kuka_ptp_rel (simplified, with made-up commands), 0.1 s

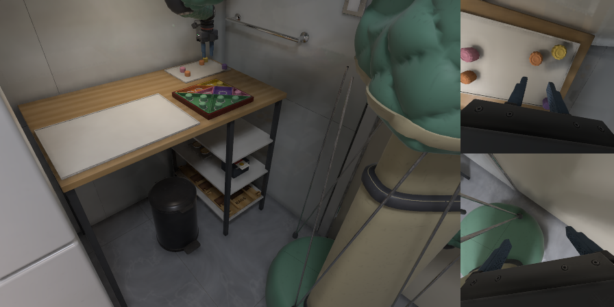R joints -50 7 -5 86 -14 -13 25, 23 -272 448, 40 -1 -92, -4 -100 -1, 110. L joints 62 49 -75 61 77 -76 52, 891 570 922, -1 -1 -100, 65 -76 0, 40. Torso joints 890. Base. Camera -589 511 1405, 79 -5 -62, -3 -100 4

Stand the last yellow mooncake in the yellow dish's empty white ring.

R: PTP_REL {A1 -0.02, A2 -0.04, A3 0.03, A4 0.00, A5 -0.04, A6 0.05, A7 -0.01}
L: PTP_REL {A1 0.89, A2 -2.49, A3 0.41, A4 -5.13, A5 -0.02, A6 -0.13, A7 -2.75}
